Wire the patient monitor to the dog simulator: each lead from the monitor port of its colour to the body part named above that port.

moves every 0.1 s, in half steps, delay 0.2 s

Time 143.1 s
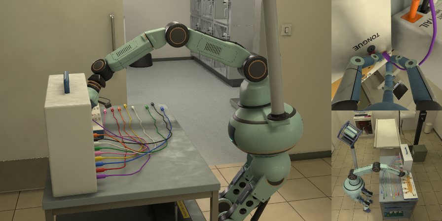C518 R408636650461569439460428444017t500481647i509512648m492512647e511558699

Ri492497497m507497497
Ri493501497m507500497
Rm507501497
hold
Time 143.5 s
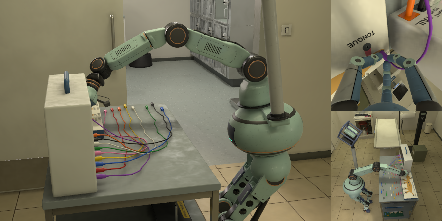C518 R408634649462570439460429443011t500480647i509505647m491506647e511558699

Ri493500497m507500497
hold
hold
R508482510502498499500i509505499m490504500
R516464522506498498500i511505499m489505500
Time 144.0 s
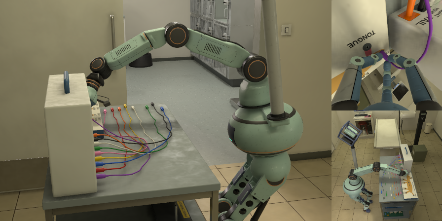C518 R408634649462570439460429443011t500481647i509506647m491506647e511558699

R531450538516494497500i512505500
R548448550526488496500i505502501m496502501
R563454557534486493500i500500501
R572470559535486493500
